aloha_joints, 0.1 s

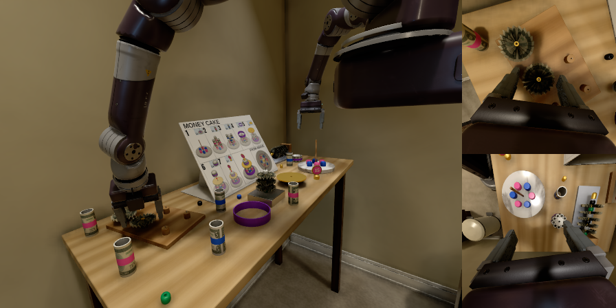R joints 43 51 17 73 12 50 29, 406 -462 987, -3 24 -97, 99 16 0, 94. L joints 30 72 19 67 70 23 56, 533 361 843, 38 -21 -90, -48 -88 1, 76. Torso joints 848. Base. Camera 26 567 1097, 65 -73 -21, -76 -65 -7
[0.516, 1.257, 0.327, 1.168, 1.219, 0.405, 0.985, 0.81, 0.750, 0.893, 0.303, 1.279, 0.201, 0.865, 0.512, 1.00, 0.848, 0.000, 0.000, 0.000]

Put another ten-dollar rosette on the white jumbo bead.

[0.516, 1.277, 0.332, 1.145, 1.233, 0.403, 0.971, 0.81, 0.750, 0.894, 0.303, 1.278, 0.201, 0.865, 0.512, 1.00, 0.848, 0.000, 0.000, 0.000]
